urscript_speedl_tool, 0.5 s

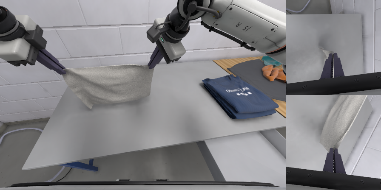R 40 231 392, -26 86 44, -43 -51 74, 3. L -333 222 336, -6 92 40, -13 -40 91, 5. Base. Head 0 48. Camera 1326, 0 74 67, 100 0 0

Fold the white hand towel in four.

speedl(in_tool([0.038, -0.124, 0.050, 0.17, 0.06, 0.09]), a=5) # right
rq_move(255) # right
speedl(in_tool([0.002, -0.123, 0.058, 0.21, -0.01, 0.00]), a=5) # left
rq_move(255) # left
set_base([0.000, 0.000, 0.000])
set_head([0.00, 0.00])
